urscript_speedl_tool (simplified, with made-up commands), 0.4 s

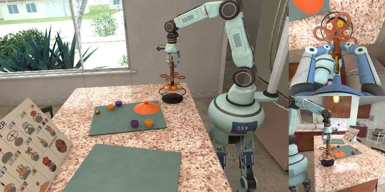R 160 423 1373, 0 100 0, 59 0 81, 19, tips 0 -18 145, 15 8 145, -15 8 145. Base. Camera 1590, -3 42 91, 100 6 0

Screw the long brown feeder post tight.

speedl(in_tool([0.000, -0.001, 0.002, 0.01, 0.01, 1.96]), a=5)
rq_move(248)
set_thumb([0.000, 0.000, 0.000])
set_index([0.000, 0.000, 0.000])
set_middle([0.000, 0.000, 0.000])
set_base([0.000, 0.000, 0.000])
